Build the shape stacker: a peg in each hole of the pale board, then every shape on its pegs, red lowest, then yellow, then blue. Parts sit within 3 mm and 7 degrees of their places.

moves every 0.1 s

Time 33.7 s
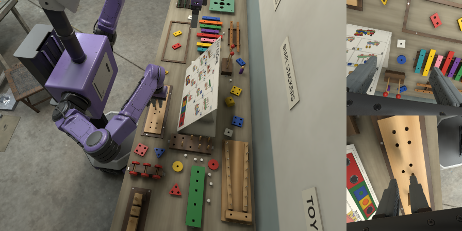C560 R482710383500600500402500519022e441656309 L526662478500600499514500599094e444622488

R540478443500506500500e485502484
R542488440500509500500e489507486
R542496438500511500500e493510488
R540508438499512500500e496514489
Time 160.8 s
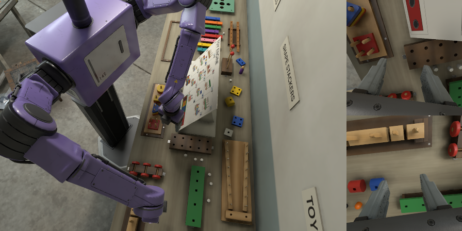C560 R483701267500600500507500600056e426588292 L497704353500600500584500447062e516594415

L500499504
R500498502500499500500
L501500500
hold
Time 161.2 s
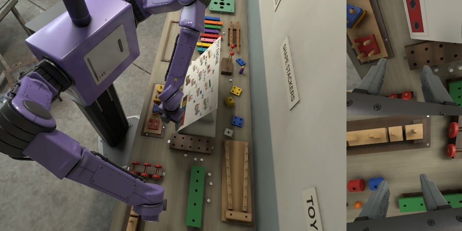C560 R483700269500600500506500600056e426588292 L497704355500600499585500447062e516594415

hold
hold
hold
L501485501500500500504
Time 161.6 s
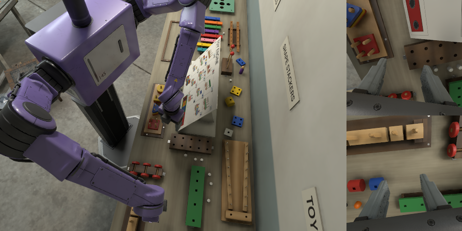C560 R483700268500600500506500600056e426588292 L497704354500600499585500447062e516594415

L504469502
L510451504
L517442509e501476537
L526438514500499500500e503479544
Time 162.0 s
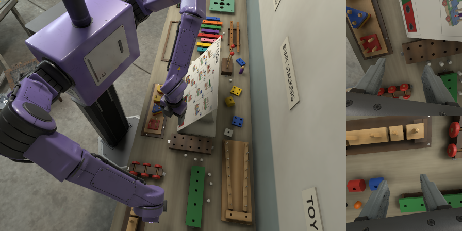C560 R483700268500600500506500600056e426588292 L500689356500600499585500447066e515586424

L534440517e504483546
L542445520e503488545
L548449523e503493543
L552455525e503497541
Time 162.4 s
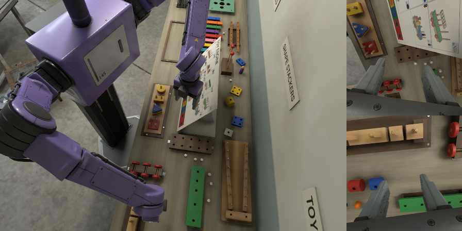C560 R483700268500600500506500600056e426588292 L515668363500600498585499447066e517581441

L555459527e502500536
L557464529501499500500e503503532
L560469531e503506528
L562479534e505509525
